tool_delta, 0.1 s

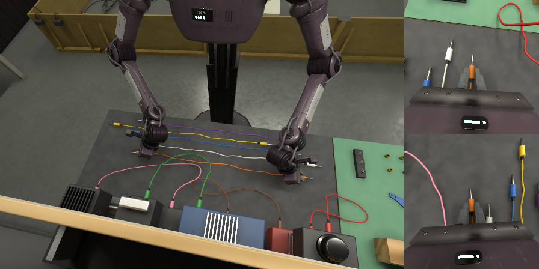R -337 866 367, -57 82 1, 2 0 100, 13. L 327 866 240, 57 82 -10, -17 0 -99, 13. Base. Camera 1731, -7 89 45, 100 7 0

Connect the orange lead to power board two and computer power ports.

R500499500500500500487 L500501500500500500487 B500500500
